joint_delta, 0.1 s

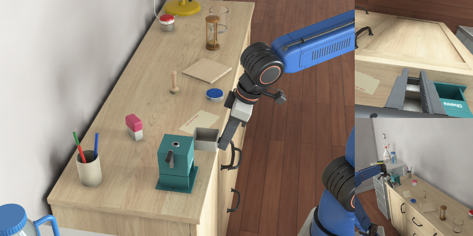R joints -51 -18 118 -12 64 36, 580 232 64, 32 10 -94, -31 95 0, 23. Camera 71 1248 954, 45 -68 -58, -85 -52 -4

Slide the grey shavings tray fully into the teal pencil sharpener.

R457490522485495549490
